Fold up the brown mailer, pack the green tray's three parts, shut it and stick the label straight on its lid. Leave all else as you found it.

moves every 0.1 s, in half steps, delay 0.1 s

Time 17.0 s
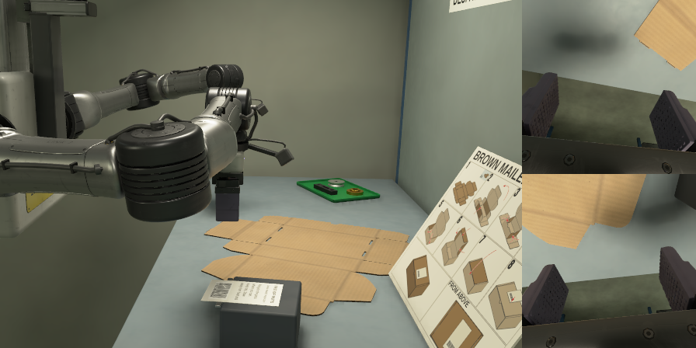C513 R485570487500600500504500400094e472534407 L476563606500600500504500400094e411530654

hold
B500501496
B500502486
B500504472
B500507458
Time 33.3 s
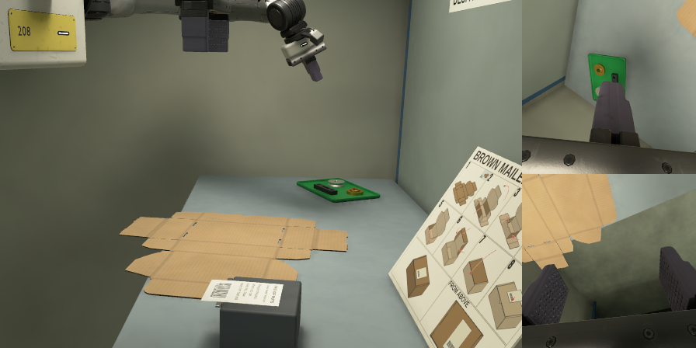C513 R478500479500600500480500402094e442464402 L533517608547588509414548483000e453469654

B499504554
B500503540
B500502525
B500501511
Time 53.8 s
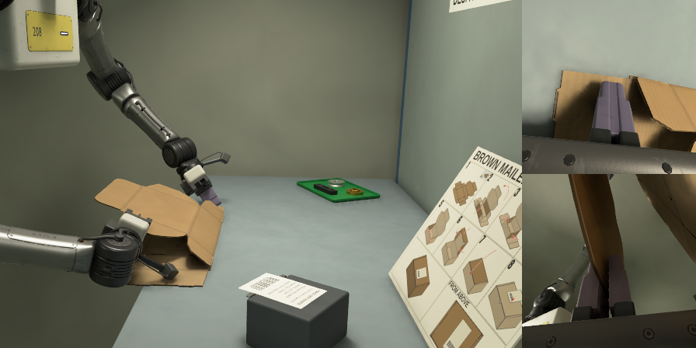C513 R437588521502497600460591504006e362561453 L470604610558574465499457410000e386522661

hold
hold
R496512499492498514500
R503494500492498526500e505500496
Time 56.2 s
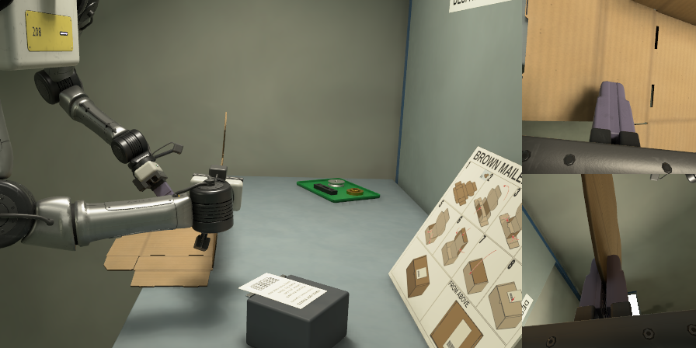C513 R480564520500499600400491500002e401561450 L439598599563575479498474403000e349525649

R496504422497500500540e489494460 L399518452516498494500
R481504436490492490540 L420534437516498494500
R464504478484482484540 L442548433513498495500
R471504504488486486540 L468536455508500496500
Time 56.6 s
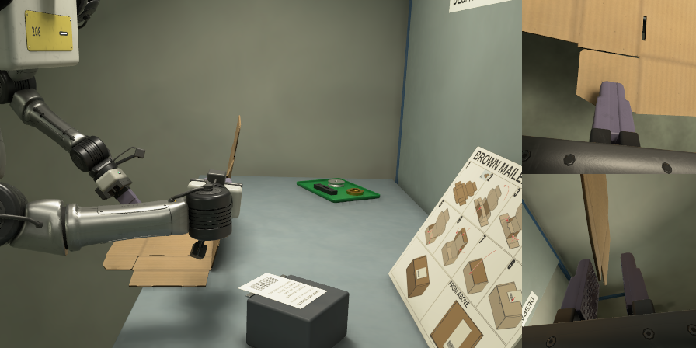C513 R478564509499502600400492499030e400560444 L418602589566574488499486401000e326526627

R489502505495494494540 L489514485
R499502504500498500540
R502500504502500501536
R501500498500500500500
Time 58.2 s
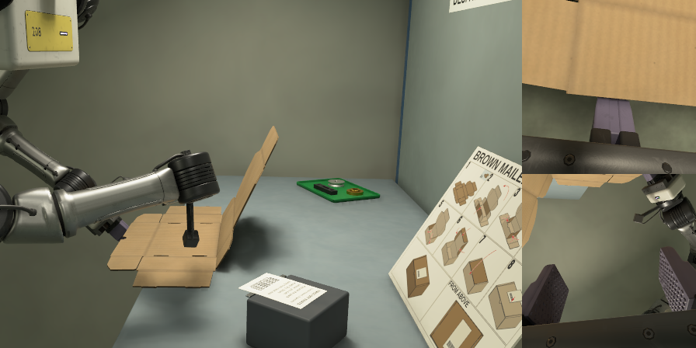C513 R458568514472537589409519463093e400557434 L420616572571571500499500400000e323538595

R487516540480476476500
R491518540479476478500
R497520539477476477500
R503518541478476475500e544496535
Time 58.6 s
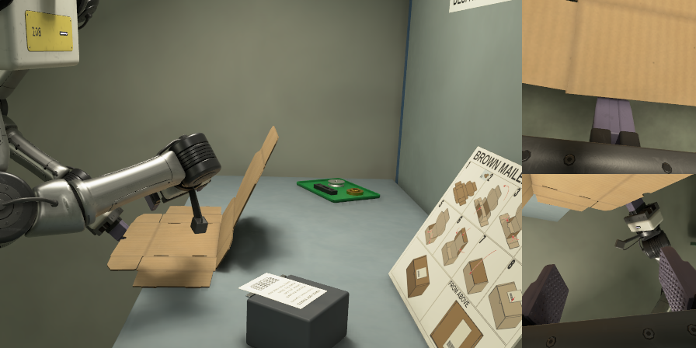C513 R455571522466555576421527445093e407556437 L420616572571571500499500400000e323538595

R505518542480476476500
R503518541480476476500
R505518538478476475500
R506520536478476475500
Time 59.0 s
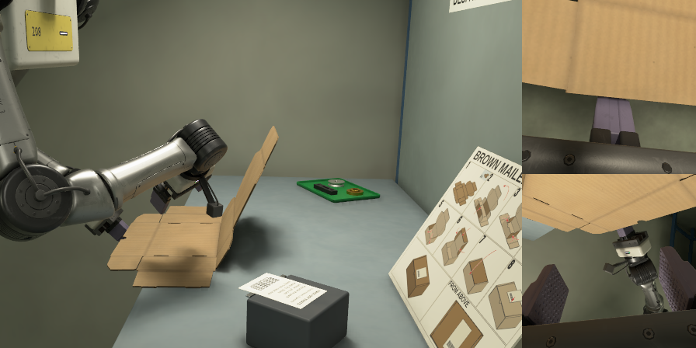C513 R456575531465572560437529428093e417555444 L420616572571571500499500400000e323538595

R506524536477478477500
R505528535477478477500
R505532531480476476500
R509536526480476476500
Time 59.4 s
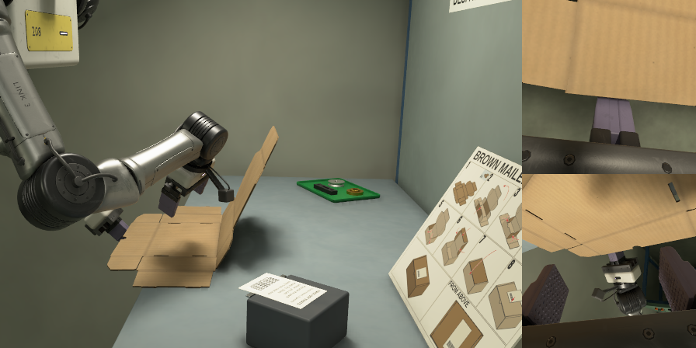C513 R457580538470586542455526415093e425553452 L420616572571571500499500400000e323538595

R510538524478476475500e524490539
R511540520478476475500
R509542516480476476500
R512544511478478475500
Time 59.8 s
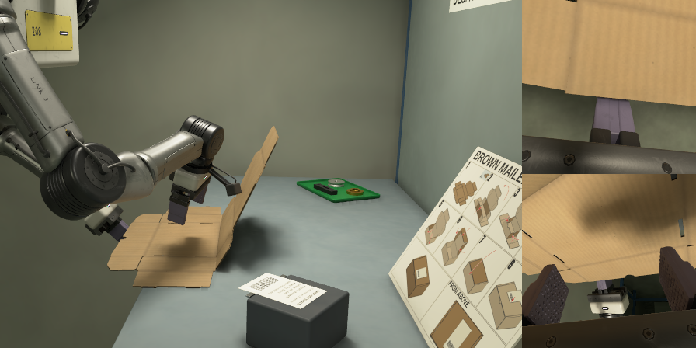C513 R459588543480595524475518405093e431550460 L420616572571571500499500400000e323538595

R511544508478478475500
R512544511480476476500
R510544510480478479500
R505544506486486485500
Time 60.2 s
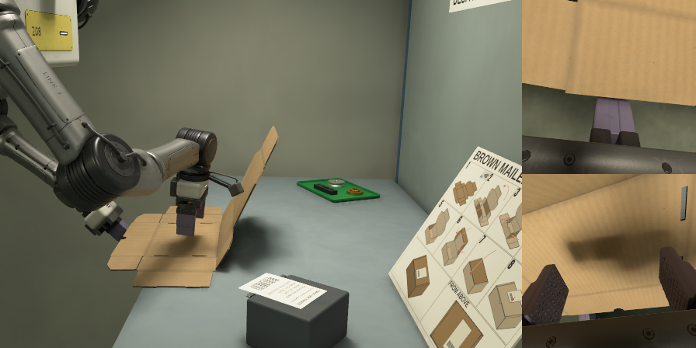C513 R461597545494600506493506400093e435548466 L420616572571571500499500400000e323538595

R502540501e490506515
R498534499
R498524499
R500522500
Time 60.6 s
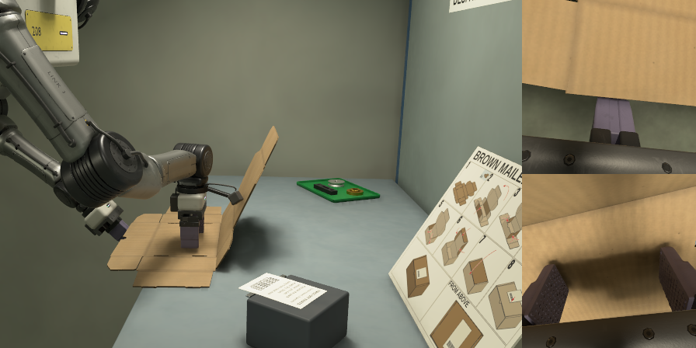C513 R462606546500600500500500400093e435548470 L420616572571571500499500400000e323538595

R500526500
R501528498
hold
hold
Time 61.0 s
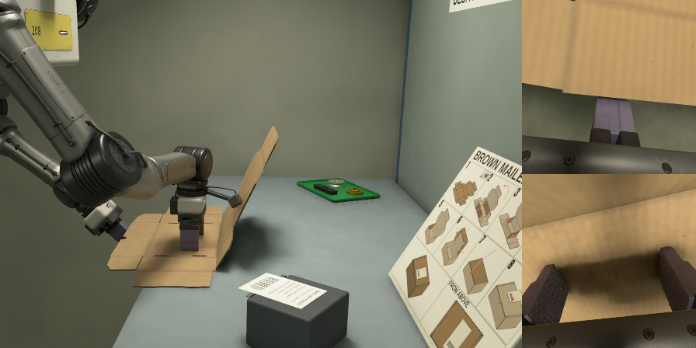C513 R462607546500600500500500400093e435548470 L420616572571571500499500400000e323537594

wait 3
L499498504
hold
L499498504
hold
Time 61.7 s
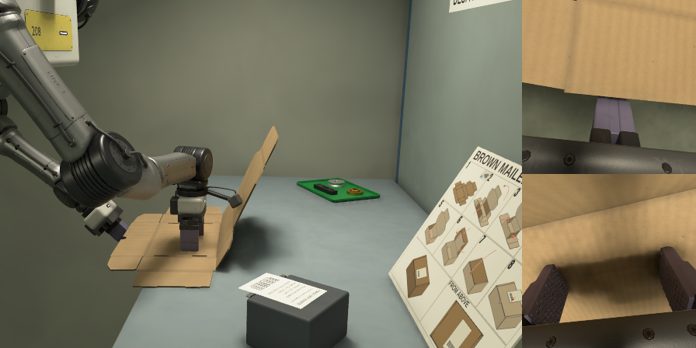C513 R462607546500600500500500400093e435548470 L420616572571571500499500400000e323538595

hold
L501492491500494500500
L502482480500490500500
L502458480
L507436493
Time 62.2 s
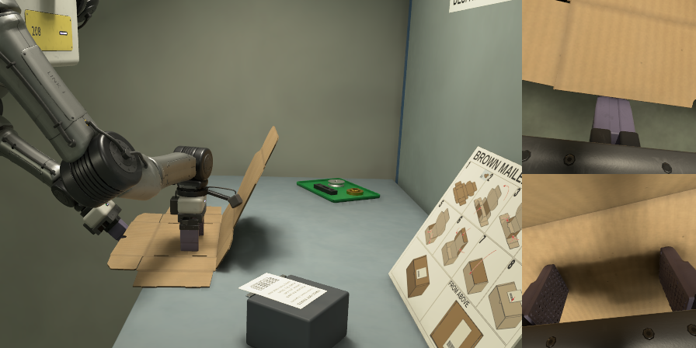C513 R462607546500600500500500400093e435548470 L420613569571571503504500400000e322537591

L523428502500500500500
L541432504
L560444505
L571460506
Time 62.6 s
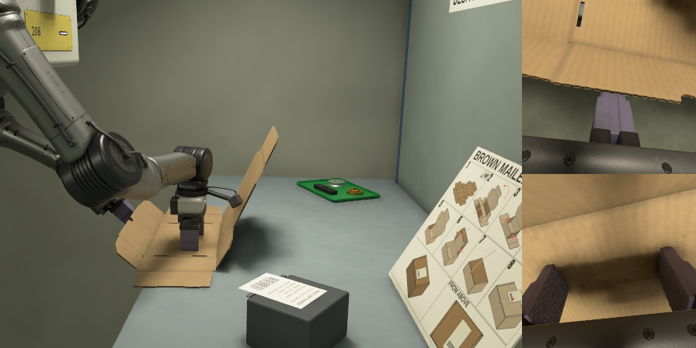C513 R462607546500600500500500400093e435548470 L425600569570571503504500400000e321536595

L579482506
L581502506e570554519
L581518506e575552515
L574526505
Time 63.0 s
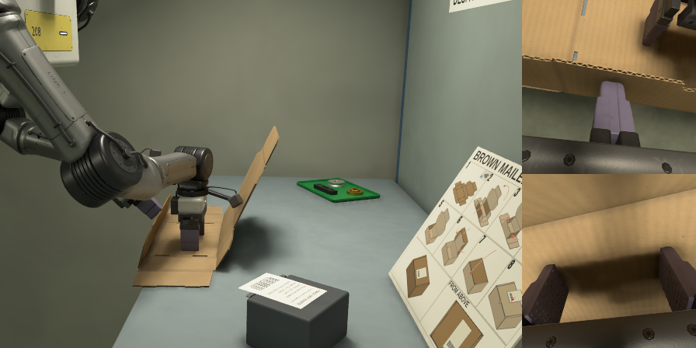C513 R462607546500600500499500400093e435548471 L440598570570571503504500400000e332545599

L549518507
L521508505
hold
L509508504500500500500
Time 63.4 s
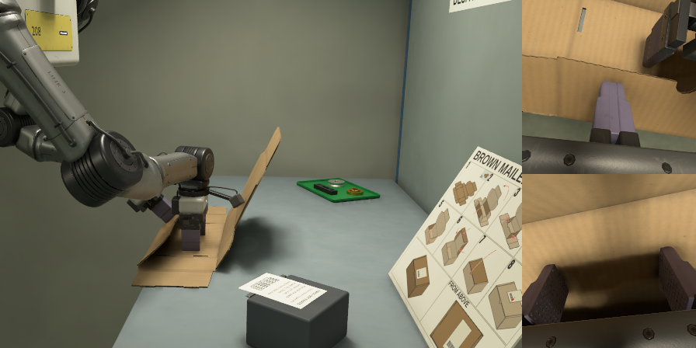C513 R463606546500600500499500400093e435548471 L447600570570571503504500400000e341550600

L503504507493502510500
L493498510485504521500
L476490513482506529500
L462484513483508532500
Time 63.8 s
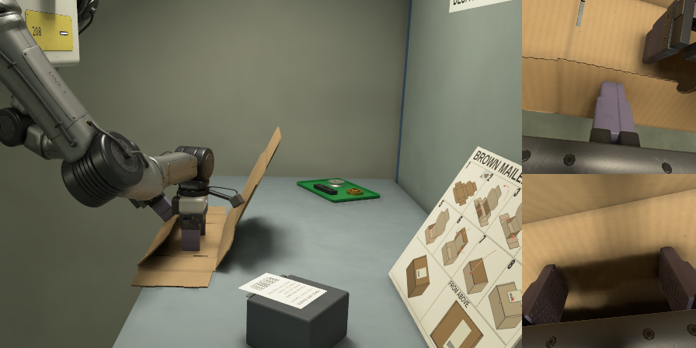C513 R463607546500600500499500400093e435548471 L446599571562578496502493400000e343550606

L453482511483508532500
L452484510480506532500
L453486508480506532500
L453490508482508533500
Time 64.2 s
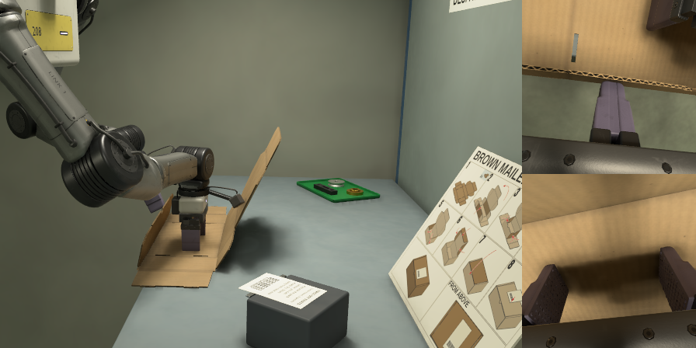C513 R463607546500600500499500400093e435548471 L437595573543588482500480402000e345546619

L451498507482508533500
L453506516482508533500
L465520544482508529500
L479532576483506527500
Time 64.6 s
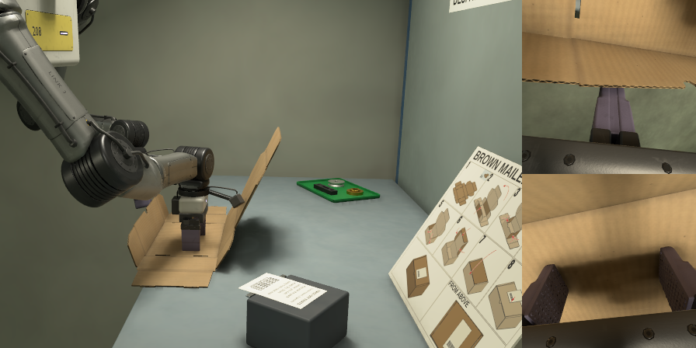C513 R463607546500600500499500400093e435548471 L428595575521593469500468405000e348542630

L490538595483506527500
L493536590484506526500
L496522558491504516500
L497508522
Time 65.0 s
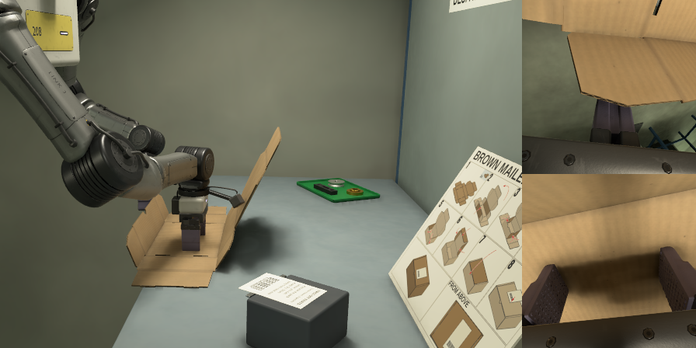C513 R463607546500600500499500400093e435548471 L426602593503591458503458409000e356533646

L496502502
hold
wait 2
L496502499
L495502497
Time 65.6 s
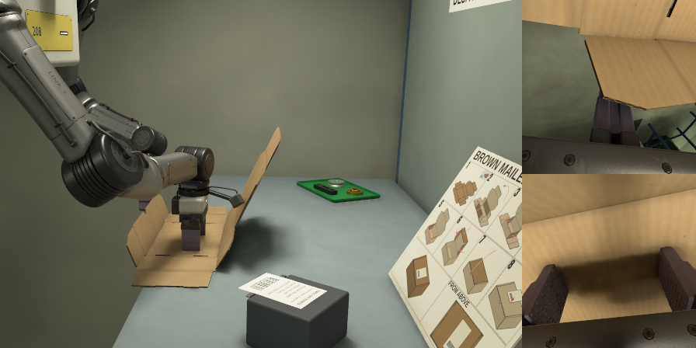C513 R463607546500600500499500400093e435548471 L426603594502591458503458409000e357531647

hold
hold
hold
L509500509500504500500
L524500514500508500500
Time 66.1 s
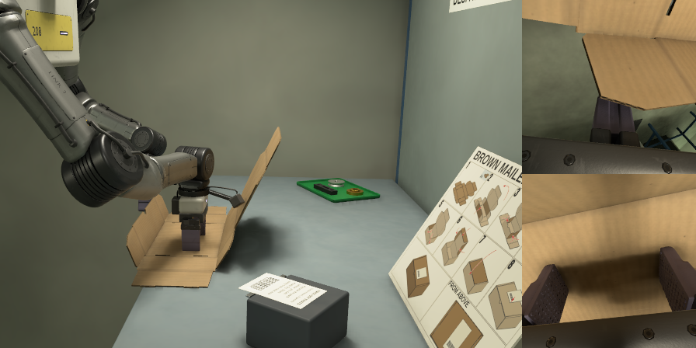C513 R463607546500600500499500400093e435548471 L426603593502591458503458409000e357532647

L547494520
L562488516
L571478503
L569472482
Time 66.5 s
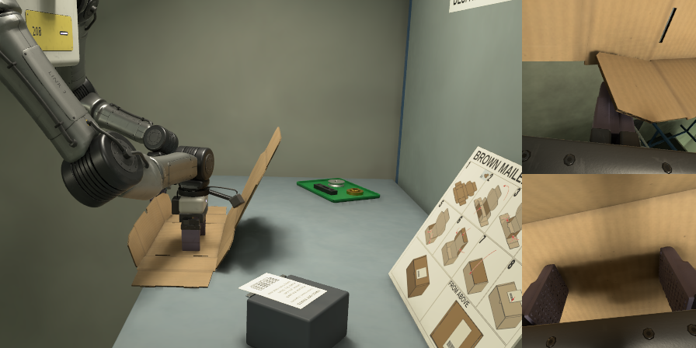C513 R463607546500600500499500400093e435548471 L435602596500591458500458409000e364533649

L560472459
L548478441
L530486429
L513494421
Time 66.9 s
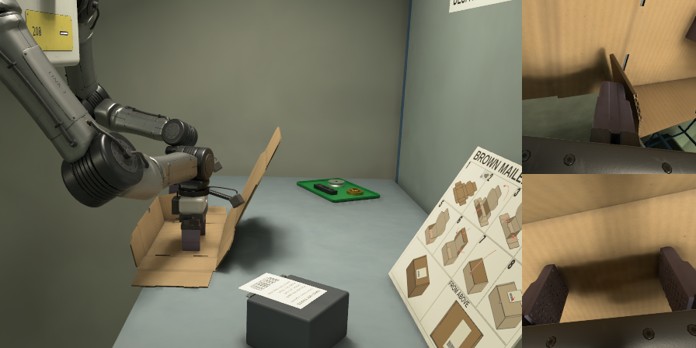C513 R463607546500600500499500400093e435548471 L447596589500591458500458409000e375540645

L489504422
L473510430
L474510457
L490504490e492508487
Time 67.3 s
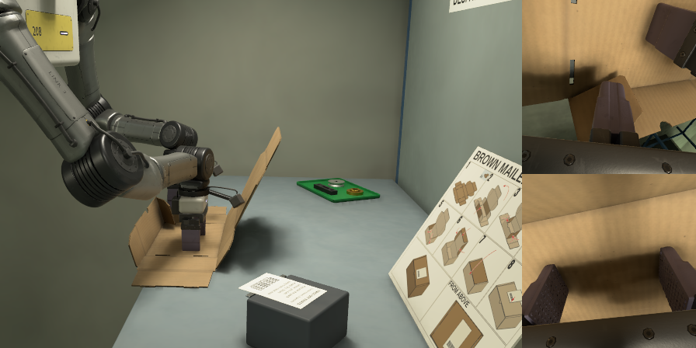C513 R463607546500600500499500400093e435548471 L447596573500591458500458409000e378547637

L513494531
L524490560
L514492581
L502502584499500502500
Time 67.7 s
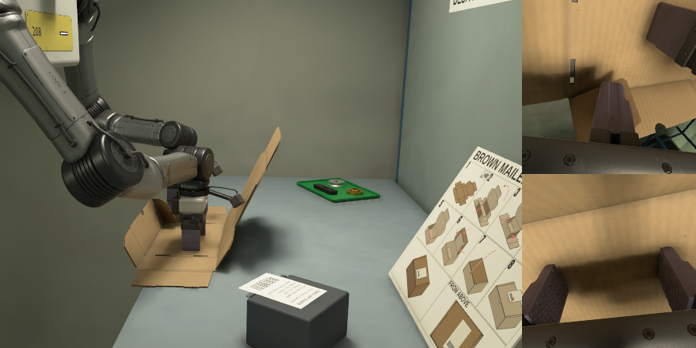C513 R463607546500600500499500400093e435548471 L448596577501591458500458409000e378546638

L521510578494500501500
L557514569490500500500
L577512564486500500500
L579514562486500500500
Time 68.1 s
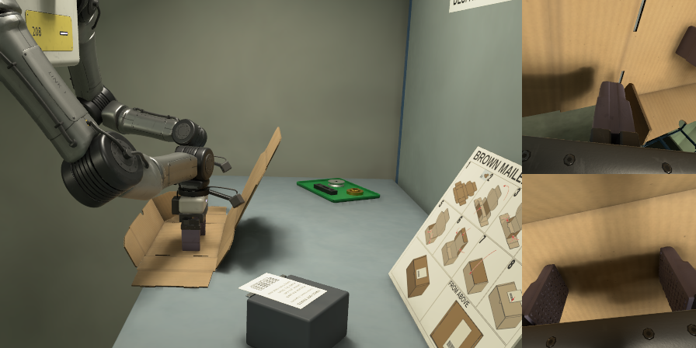C513 R463607546500600500499500400093e435548471 L454597593500589454500454411000e380540645

L577514564488500499500
L578514559488500499500
L584510547487500501500
L590508529486500500500
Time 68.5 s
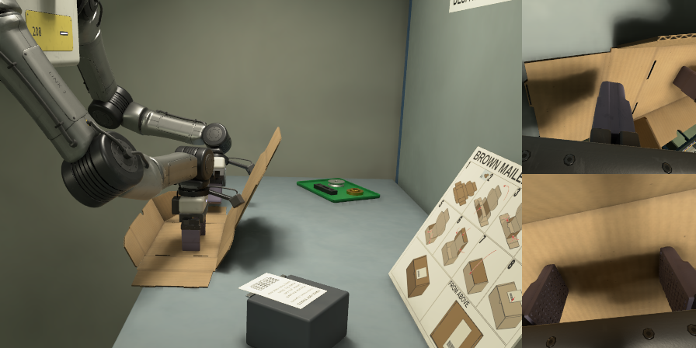C513 R463607546500600500499500400093e435548471 L471600606500584446500446416000e393541645

L595506503487500498500
L587506480488500499500
L556508444487498501500
L519510421487500501500
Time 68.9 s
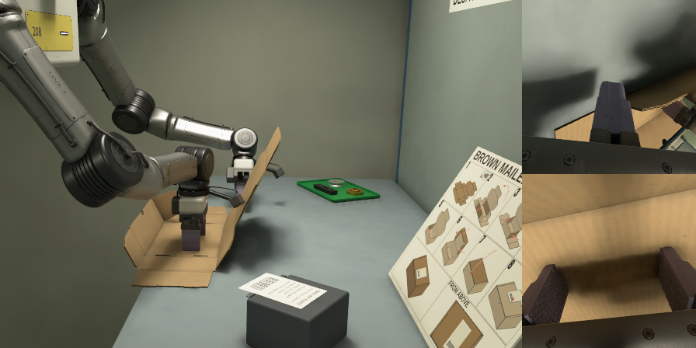C513 R463607546500600500499500400093e435548471 L491601607500578437499437422000e411543637

L496508439
L494502477
L486500500
L473500503
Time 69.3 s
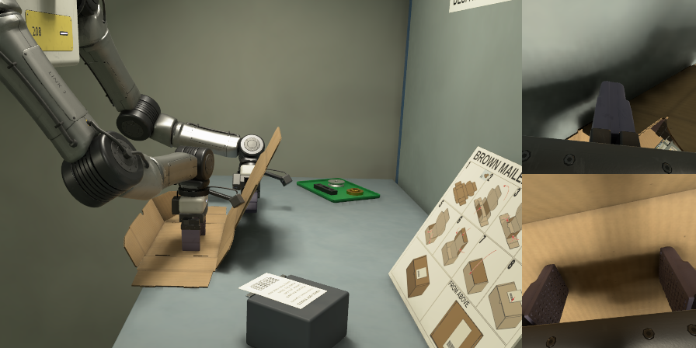C513 R463607546500600500499500400093e435548471 L493602596500574433500433426000e414547631

L454496507507498500500
L440490509514498500500
L434482500519500501500
L436476487520500499500e444492527
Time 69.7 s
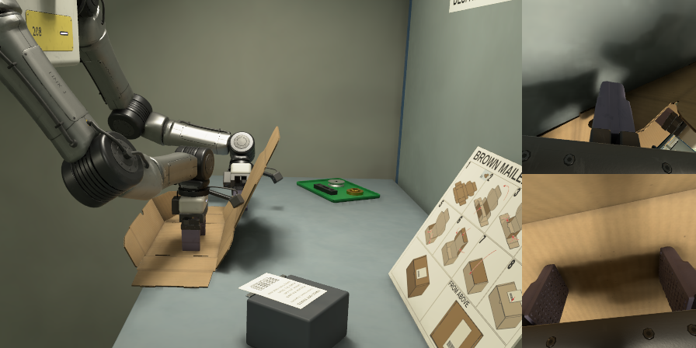C513 R463607546500600500499500400093e435548471 L485601597500578437500437422000e406546636

L443474470520500499500e453494518
L448476459520500499500e465498508
L462482449521498498500
L474490440522498496500
